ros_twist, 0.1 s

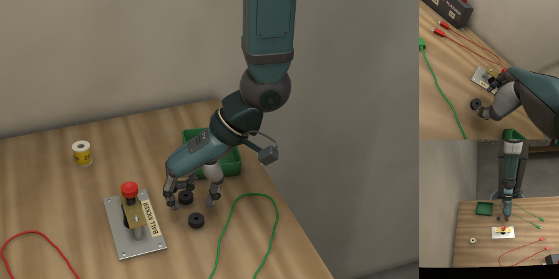R 542 14 913, 0 0 -100, 100 0 0, 26, tips 15 18 124, 15 76 125, 6 43 73. Base. Camera 595 694 1567, -10 -79 -61, -99 12 -1

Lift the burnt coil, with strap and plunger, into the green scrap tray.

twist: {linear: {x: 0.074, y: -0.042, z: 0.157}, angular: {x: -0.01, y: -0.01, z: -0.07}}
gripper: {position: 0.026}
thumb: {thumb_x: 0.000, thumb_y: 0.000, thumb_z: 0.000}
index: {index_x: 0.000, index_y: -0.010, index_z: 0.005}
middle: {middle_x: 0.000, middle_y: 0.000, middle_z: 0.000}
cmd_vel: {linear: {x: 0.000, y: 0.000}, angular: {z: 0.00}}
